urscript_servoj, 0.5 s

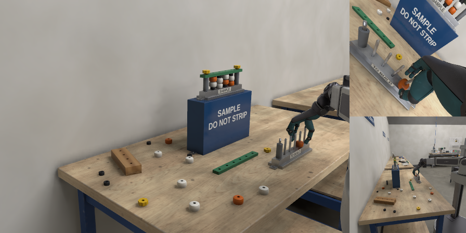R joints 78 85 122 36 -73 -75, 283 -592 63, 0 0 -100, 98 -18 0, 41, tips 15 20 122, 21 75 123, 4 75 123, -12 76 120, -28 78 107. Torso joints 670. Base. Camera 209 807 526, 39 -88 -27, -91 -41 0
servoj([1.3642, 1.4780, 0.122, 0.6216, -1.2688, -1.3125])
rq_move(143)
set_thumb([0.015, 0.020, 0.122])
set_index([0.021, 0.075, 0.123])
set_middle([0.004, 0.075, 0.123])
set_ring([-0.012, 0.076, 0.120])
set_little([-0.028, 0.078, 0.107])
set_torso([0.670])
set_base([0.000, 0.000, 0.0000])

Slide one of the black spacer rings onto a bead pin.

servoj([1.3199, 1.5908, 0.097, 0.5977, -1.3405, -1.2161])
set_index([0.021, 0.076, 0.123])
set_base([0.000, 0.000, 0.0002])
